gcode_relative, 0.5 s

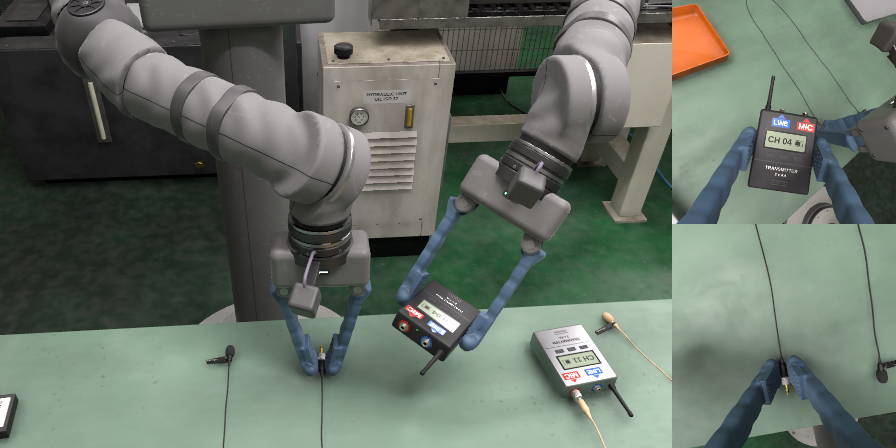R 669 54 864, 12 -2 -99, -12 -99 0, 8. L 704 175 957, 29 -54 -79, -70 -68 21, 63. Camera 1151 -8 1447, -77 12 -62, 15 99 1

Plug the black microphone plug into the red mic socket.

T1 G91 G1 X5.8 Y1.3 Z32.2 A1.8 B-1.7 C-2.1 S0.1
T2 G91 G1 X0.0 Y-0.1 Z0.0 A0.0 B0.0 C0.0 S52.7
